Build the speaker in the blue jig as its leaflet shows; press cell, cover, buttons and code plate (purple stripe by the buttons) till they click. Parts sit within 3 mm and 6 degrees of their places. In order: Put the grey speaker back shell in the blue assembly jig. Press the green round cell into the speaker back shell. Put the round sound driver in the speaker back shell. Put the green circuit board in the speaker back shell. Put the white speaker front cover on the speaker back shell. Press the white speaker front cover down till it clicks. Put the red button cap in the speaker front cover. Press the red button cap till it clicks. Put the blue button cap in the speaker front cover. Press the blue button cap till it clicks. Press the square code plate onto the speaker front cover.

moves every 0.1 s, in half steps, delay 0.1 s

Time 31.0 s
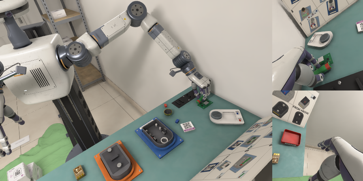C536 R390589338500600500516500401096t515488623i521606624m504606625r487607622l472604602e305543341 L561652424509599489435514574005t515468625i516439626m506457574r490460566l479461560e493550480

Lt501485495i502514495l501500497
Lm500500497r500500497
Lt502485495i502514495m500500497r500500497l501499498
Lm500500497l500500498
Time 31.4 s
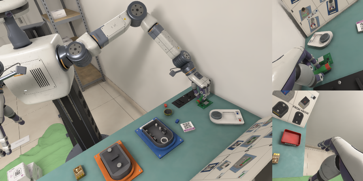C536 R390589338500600500516500401096t515488623i521606624m504606625r487607622l472604602e305543341 L561652424509599489435514574004t515467624i516440625m506456571r490460563l479461557e493550480

Lm500500497r500500497l500500498
Lm500500497r500500497l500500498
L500494500
L500462500m500500497r500499497l500499498
L494428495
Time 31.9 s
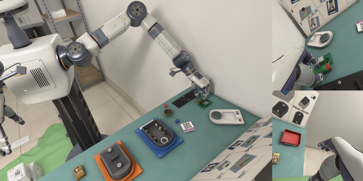C536 R390589338500600500516500401096t515488623i521606624m504606625r487607622l472604602e305543341 L561651424509599489435514574004t515467624i516440625m507456567r491460559l479460554e493550479

L465424471502502502500m500500497l500499498
L433442441504504502500m500499498r499499499
L411472419506506505500
L406492413506506505500
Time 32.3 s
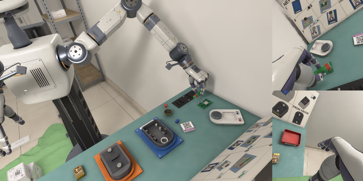C536 R390589338500600500516500401096t515488623i521606624m504606625r487607622l472604602e305543341 L554638419508599491435512575004t515467624i516440625m507456564r490459557l478459552e489537477

L400500410505506507500r500498499l500499499
L400500412504506504500
L398500412504508504500e511494469
L398500408506508505500e518498460
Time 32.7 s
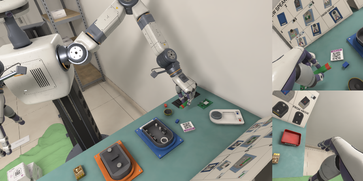C536 R390589338500600500516500401096t515488623i521606624m504606625r487607622l472604602e305543341 L534637401505600494438507578004t515467624i516440625m507455563r490457556l478458551e488533474

L400500410505506507500e522504454
L402500412505506507500e526516456
L409502421504506504500e528524456
L422506432504506504500e530536461
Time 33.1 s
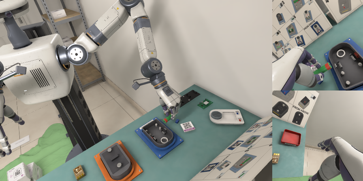C536 R390589338500600500516500401096t515488623i521606624m504606625r487607622l472604602e305543341 L513637383501600498442502581004t515467624i516440625m507455563r490457556l478458550e493534465

L450520455502504502500e529542473
L476532478
L495526493
L500512500
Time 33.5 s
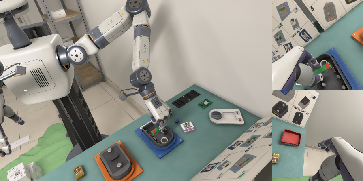C536 R390589338500600500516500401096t515488623i521606624m504606625r487607622l472604602e305543341 L502641373500600500444500583004t515467624i516440625m507455563r490457556l478458550e498542459

hold
hold
hold
L500502500
